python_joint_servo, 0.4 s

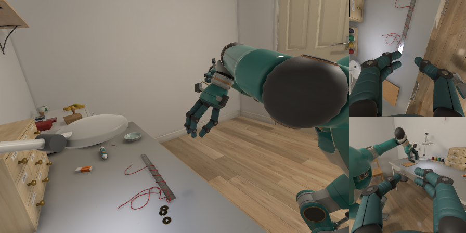R joints 69 63 9 82 142 -92 36, 518 -244 259, -11 99 -5, 99 11 0, 27, tips 0 -23 145, 12 22 147, -12 22 147. L joints 131 75 -70 123 -99 101 -53, 536 201 168, 48 19 -86, -49 -75 -44, 27, tips 0 23 146, 12 -21 146, -12 -21 147. Torso joints 269. Camera 418 726 395, 31 -90 -30, -95 -29 -13
right.servo_j([1.207, 1.100, 0.153, 1.439, 2.486, -1.605, 0.620])
right.gripper.move(0.027)
right.move_thumb(0.000, -0.023, 0.145)
right.move_index(0.012, 0.022, 0.147)
right.move_middle(-0.012, 0.022, 0.147)
left.servo_j([2.289, 1.314, -1.214, 2.139, -1.732, 1.756, -0.924])
left.gripper.move(0.027)
left.move_thumb(0.000, 0.023, 0.146)
left.move_index(0.012, -0.021, 0.146)
left.move_middle(-0.012, -0.021, 0.147)
torso.move(0.269)

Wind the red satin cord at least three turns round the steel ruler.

finish()
